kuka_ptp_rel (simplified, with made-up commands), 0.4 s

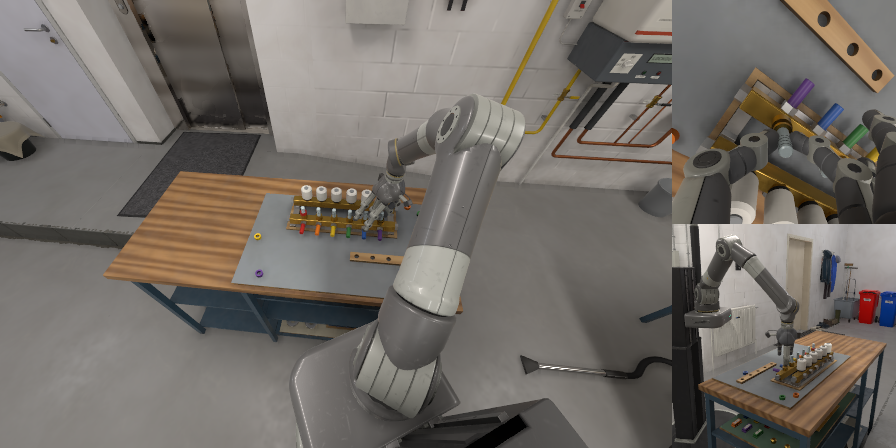R joints 50 45 24 94 -31 56 -132, 557 -290 108, -1 10 -100, -11 99 10, 8, tips 0 -16 175, 30 94 176, 0 15 177, -30 99 175. Torso joints 837. Base. Head -22 51. Camera 11 127 861, 59 -24 -77, -38 -92 0

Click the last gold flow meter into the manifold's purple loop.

PTP_REL {A1 -0.23, A2 1.09, A3 -0.30, A4 -0.35, A5 -0.13, A6 -0.78, A7 0.35}
GRIP(0.0)
